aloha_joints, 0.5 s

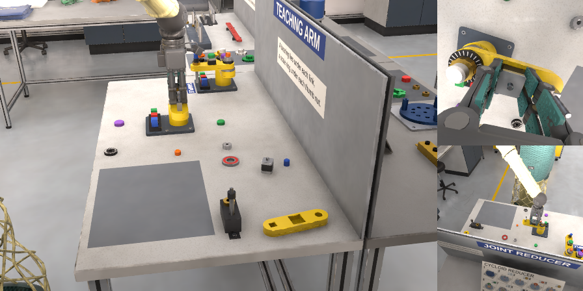R joints 125 1 44 93 -48 -52 61, 723 127 128, 1 0 -100, 3 -100 0, 35. Torso joints 660. Base. Camera 699 -1199 652, 9 88 -47, 99 -12 -2
[2.179, 0.023, 0.774, 1.631, -0.840, -0.912, 1.061, 0.31, 0.660, 0.000, 0.000, 0.000]

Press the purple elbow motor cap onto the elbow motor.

[2.177, 0.023, 0.773, 1.631, -0.840, -0.911, 1.060, 0.44, 0.660, 0.000, 0.000, 0.000]
